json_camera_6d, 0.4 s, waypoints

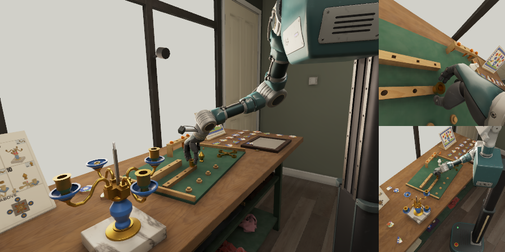R 12 157 965, 5 98 19, -48 -15 87, 42, tips 15 18 124, 23 75 125, 6 75 125, -10 40 66, -21 39 60. Base. Camera 399, -4 -98 -19
{"arm": {"position": [0.012, 0.157, 0.965], "rotation": [-0.876, 0.137, -0.463, -0.480, -0.145, 0.865], "gripper": 0.042, "thumb": [0.015, 0.018, 0.124], "index": [0.023, 0.075, 0.125], "middle": [0.006, 0.075, 0.125], "ring": [-0.010, 0.040, 0.066], "little": [-0.021, 0.039, 0.060]}, "base": [0.000, 0.000, 0.000]}

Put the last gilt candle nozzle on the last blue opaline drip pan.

{"arm": {"position": [0.012, 0.163, 0.966], "rotation": [-0.875, 0.137, -0.464, -0.481, -0.146, 0.865], "gripper": 0.041, "thumb": [0.015, 0.020, 0.124], "index": [0.023, 0.075, 0.125], "middle": [0.006, 0.074, 0.125], "ring": [-0.010, 0.040, 0.066], "little": [-0.022, 0.039, 0.060]}, "base": [0.000, 0.000, 0.000]}
